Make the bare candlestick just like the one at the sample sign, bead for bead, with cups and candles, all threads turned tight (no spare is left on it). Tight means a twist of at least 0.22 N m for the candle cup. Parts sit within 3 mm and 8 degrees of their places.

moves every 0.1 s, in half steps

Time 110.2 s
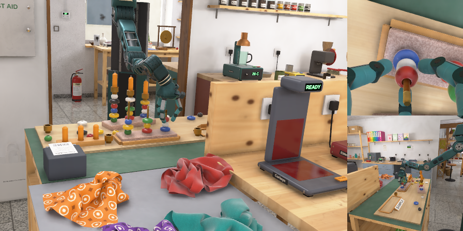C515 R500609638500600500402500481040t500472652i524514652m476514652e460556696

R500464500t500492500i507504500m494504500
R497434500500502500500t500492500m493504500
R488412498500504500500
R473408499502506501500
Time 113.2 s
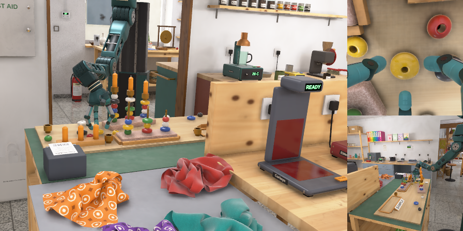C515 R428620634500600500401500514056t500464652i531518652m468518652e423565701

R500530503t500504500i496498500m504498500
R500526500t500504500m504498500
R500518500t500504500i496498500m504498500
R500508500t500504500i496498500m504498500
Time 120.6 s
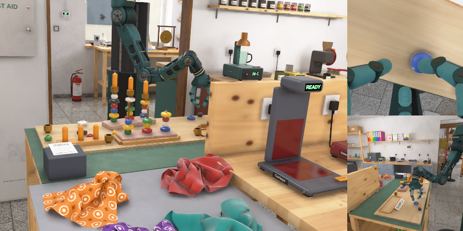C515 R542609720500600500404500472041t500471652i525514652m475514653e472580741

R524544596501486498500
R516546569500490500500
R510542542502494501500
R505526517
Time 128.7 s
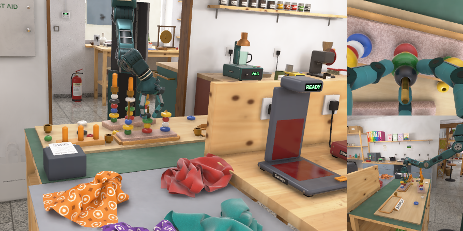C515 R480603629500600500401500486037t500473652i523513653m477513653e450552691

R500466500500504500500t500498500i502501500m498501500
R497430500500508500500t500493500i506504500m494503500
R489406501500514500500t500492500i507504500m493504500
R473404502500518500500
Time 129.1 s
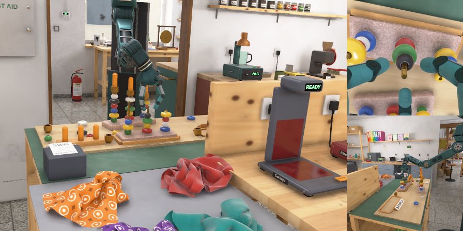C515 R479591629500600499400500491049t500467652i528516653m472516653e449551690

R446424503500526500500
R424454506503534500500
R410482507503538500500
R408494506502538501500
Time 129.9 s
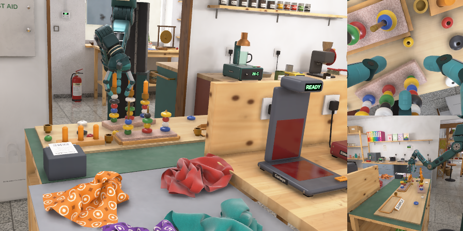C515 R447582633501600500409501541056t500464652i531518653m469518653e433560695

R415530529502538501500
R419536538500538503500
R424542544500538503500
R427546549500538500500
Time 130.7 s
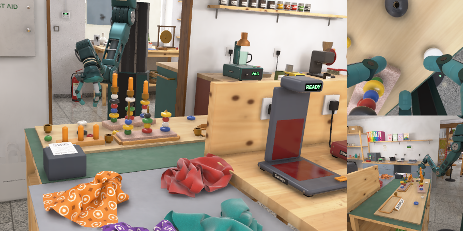C515 R415600652500600500445500583056t500464652i531518653m469518653e422579719

R442570556500536500500
R450574550502530501500
R467568532500520503500
R483556515499512502500
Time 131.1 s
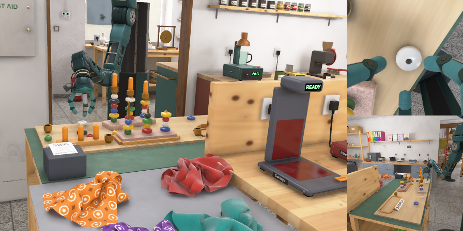C515 R405615662500600500464500593056t500464652i531518653m469518653e423585733

R495532503
R499512502
hold
hold
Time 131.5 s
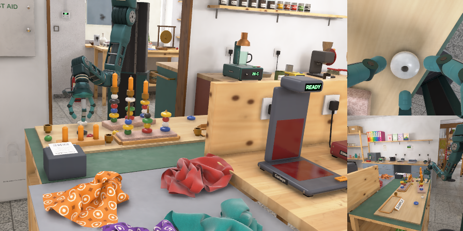C515 R404619663500600500466500594056t500464652i531518653m469518653e423586735

hold
hold
R500498497
hold
R500500497
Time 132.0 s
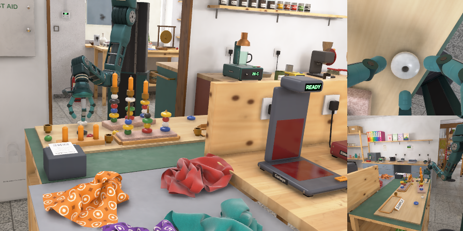C515 R404619662500600500466501594056t500464652i531518653m469518653e423586735

hold
hold
hold
R502514501
R502528501t500502501i497498500m503498500
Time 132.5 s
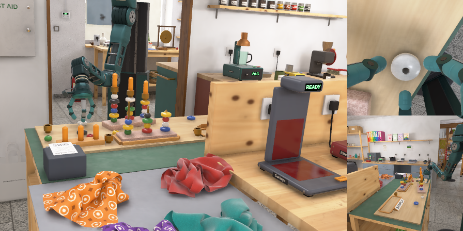C515 R404621662500600500466500594055t500464652i531518653m469518653e424586735

R502532501t500504501i495497500m505497500
R500526500t500505500
R500518500t500506500i495497500m505497500
R500510500t500506500i495497500m505497500
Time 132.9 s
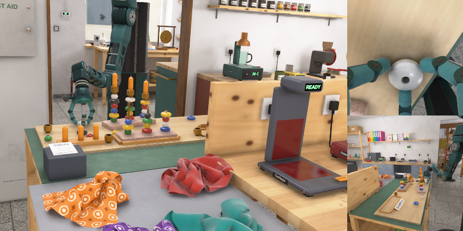C515 R404625662500600500466500594043t500470653i526515653m474515653e424587736

Rt500506500i498499500m505497500
Rt500501499i498499499m502499499
Rt500507497i490494496m510495496
Rt500514494i481489491m518490491
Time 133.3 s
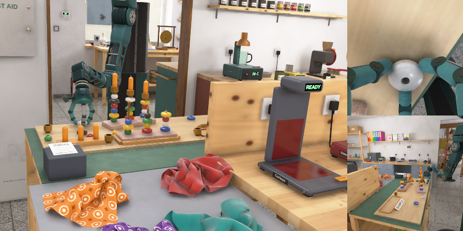C515 R404626662500600499466500594039t500473652i525514653m475514653e424587737

Rt500518492i476486488m523487488
hold
Rt500517493i478487489
hold
R500496500
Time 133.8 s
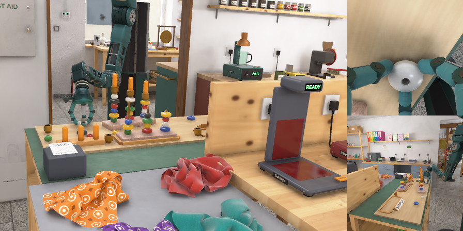C515 R404626662500600500466500594038t500474652i524514652m476514652e424587737

R500494500
R501474498
R502444497500496500500
R513418487500488500500
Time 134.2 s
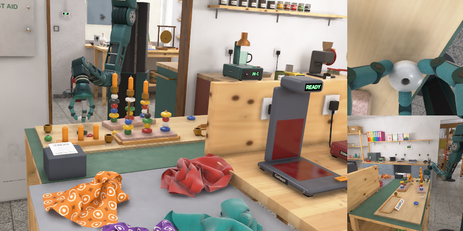C515 R405618662500600499464501593038t500474652i524514652m476514652e424586735

R526406474502482501500
R540408460502476501500
R553416450501470498500
R562426442501464498500
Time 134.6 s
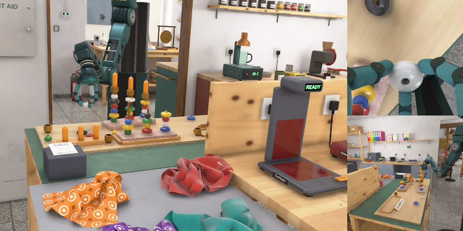C515 R414599653500600500447500585038t500474652i524514652m476514652e422580722

R566434437500462500500
R570444438500462500500
R573452441500462500500
R578458444500462500500
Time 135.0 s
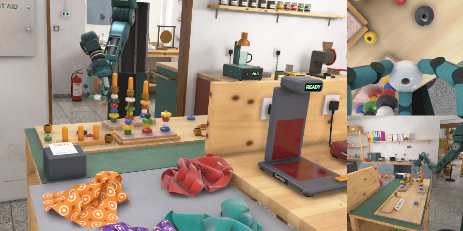C515 R428588640499600500425499567038t500474652i524514652m476514652e425570706

R583464451498462499500
R586470459500460497500
R589476466498460499500
R591484473500462500500
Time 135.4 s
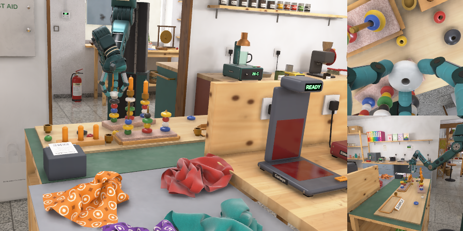C515 R447583632499600500410500543038t500474652i524514652m476514652e432561696

R595490481500462500500i477488489m523487489
R595496486498462499500i477489489
R596500492498462499500i477489489
R595504494498462499500t500516494i477489489m523487488
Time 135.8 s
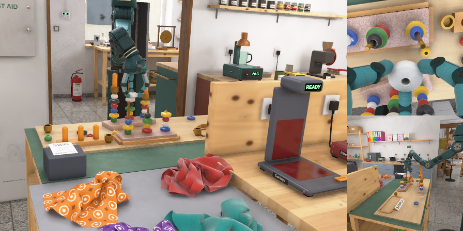C515 R467582629499600500401499516038t500474652i524514652m476514652e442555691

R593508492500462500500i477489489m523487488
R575516493500470500500i477489489
R547526496500480497500i477489489
R518526499500490497500i477489489
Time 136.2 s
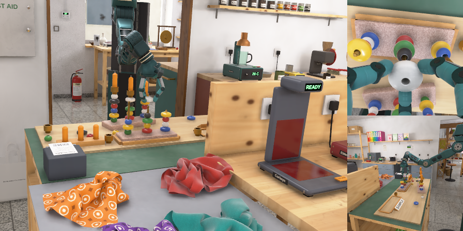C515 R480585628500600500400500498038t500474652i524514652m476514652e450549689

Ri477489489m523488488
Ri477489489m523488488
Ri477489489m523488488
Ri477489489m523488489
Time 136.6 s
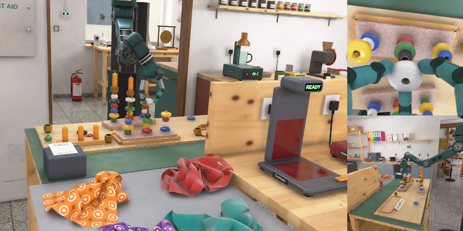C515 R480587628500600500400500496038t500474652i524514652m476514652e450550689

R502504501i477489489m523488489
R503508500i477489489m523488488
R503514500i477489489m523488488
R500518500i477489489m523488488
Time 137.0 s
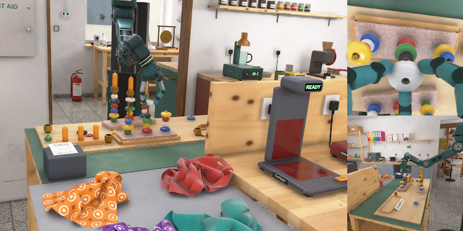C515 R481589628500600500400500496038t500474652i524514652m476514652e450550689

R499528502i477489489m523488489
R500538500i477489489m523488489
R500538500i477489489m523488488
R500524500i477489489m523488488
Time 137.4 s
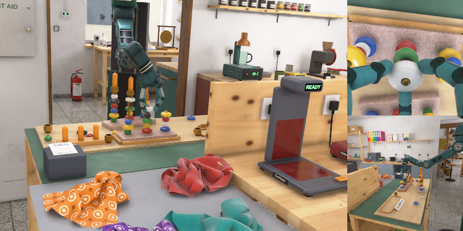C515 R481596628500600500400500496038t500474652i524514652m476514652e450552691

R500512500t500508497i488494495m512494495
Rt500501500i499500500m500500501
R499502502t500499500i501500500m499500500
Rt500498500i501501500m499501500
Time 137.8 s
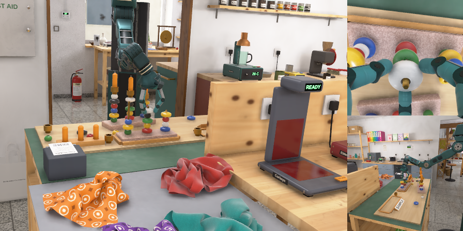C515 R481597628500600500400500496042t500472652i525515653m474515653e450553691

R500502500i501501499m499501499
Rt500498500i502501500m498501500
Rt500494500i506503500m495503500
Rt500494500m496502500
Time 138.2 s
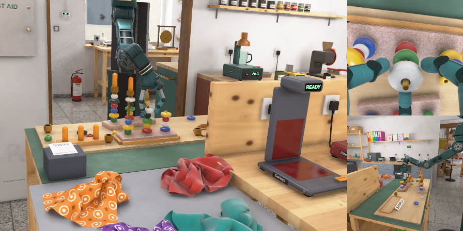C515 R481598628500600500400500496047t500469652i528516652m472516652e450553691

hold
R500498500t500498500i501501500
R500476500500504500500
R500446500500508500500
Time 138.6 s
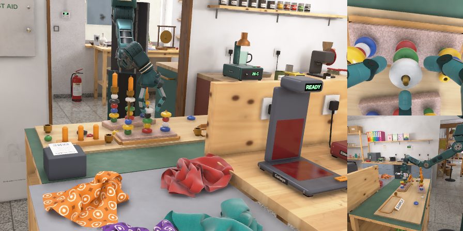C515 R481596628500600500400500497055t500464652i531518652m469518652e450552691

R511422509500514500500
R525416520500520500500t500502500i499499500m501499500
R543432532500526500500t500505500i496498500m504498500
R559458542502530501500
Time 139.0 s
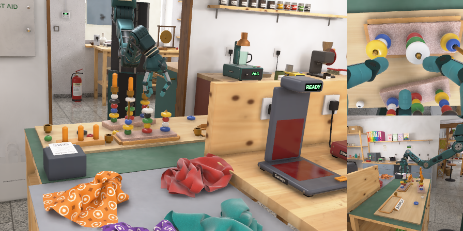C515 R487579633500600500401500514050t500468652i529517652m471517652e453552691

R565482547502534501500t500501500i499499500m501499500
R566496545500534500500t500506499i492496498m508496498
R557508541500530500500t500501500i499499500m501499500
R547516535500526500500t500505498i494497498m506496498
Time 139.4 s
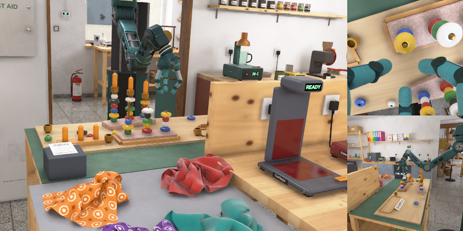C515 R499578641500600500406500534040t500472652i524514651m476514652e461557698

R529514521500518500500t500498501i502501501m498501501
Rt500498501
hold
hold
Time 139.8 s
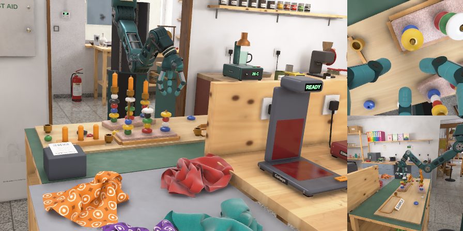C515 R503580644500600500409500542043t500470653i526515652m474515652e464559701

hold
hold
R499500502
hold
R499502502
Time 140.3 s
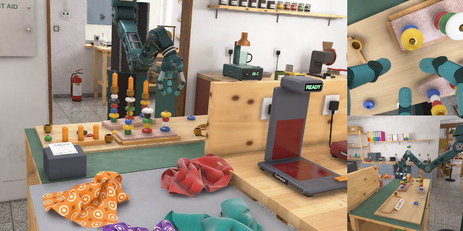C515 R502580644500600500409500541043t500470653i526515652m474515652e463560701

hold
hold
R500498500
R500490500e501490498
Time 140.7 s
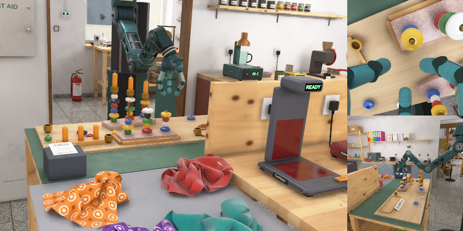C515 R502580644500600500409500541043t500470653i526515652m474515652e463560701

R500476500e500476500
R500462500e500462500
R500456500e500456500
R500462500e500460500
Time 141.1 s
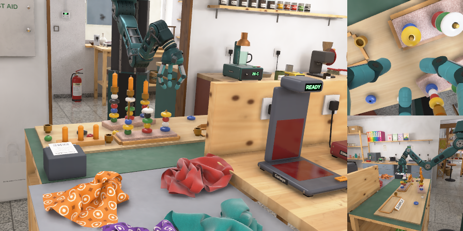C515 R502572644500600500409500541043t500470653i526515652m474515652e464553701

R500476500e500474500
hold
hold
R500500500
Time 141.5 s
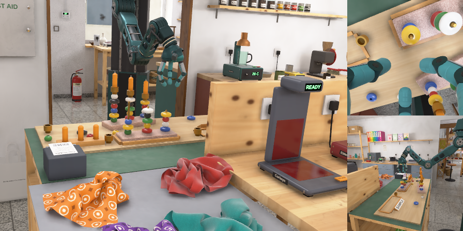C515 R502570644500600500409500541043t500470653i526515652m474515652e463550701

hold
hold
R531492507500504500500
R564488513500508500500
R593494515500508500500
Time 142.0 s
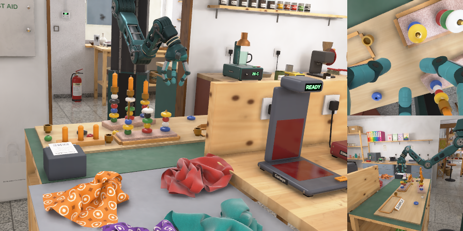C515 R508569645500600500410500544043t500470653i526515652m474515652e467548701

R604508517500506500500
R603530518500506500500
R592550517500508500500
R570576512498508499500
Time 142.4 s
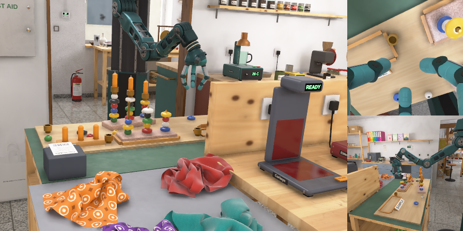C515 R527573648499600501412499548044t500470653i526515652m474515652e478544705

R548594507498508499500
R525608504498506499500
R510610500498506499500
R500612500498508499500
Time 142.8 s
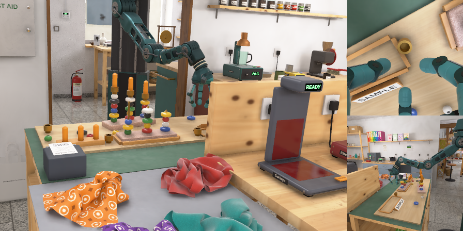C515 R536596650499600501415499552044t500470653i526515652m474515652e480547709

R498606499498508499500
R497588500498506499500
R497564500498504499500
R498536499
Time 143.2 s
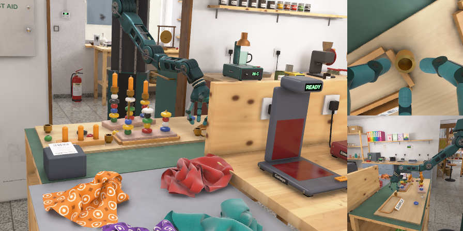C515 R536612650499600501417499556044t500470653i526515652m474515652e480548710

hold
hold
hold
R499516502
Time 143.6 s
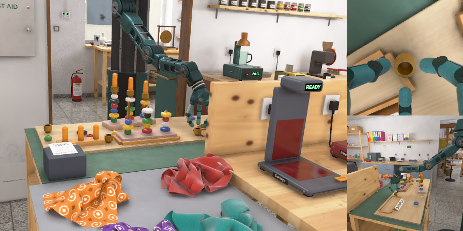C515 R536616650500600500417500556044t500470653i526515652m474515652e480548709

R500530500
R500534500
R501526498t500503500i498499500m502499500
R498518499t500505500i496498500m504498500
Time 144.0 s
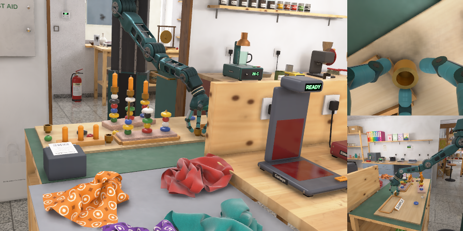C515 R536622650500600500417500556041t500472653i525515652m475514652e481545708

R500510500t500505500i496498500m504498500
Rt500505500i496498500m504497500
Rt500505500i496498500m504497500
Rt500505500i496498500m504497500
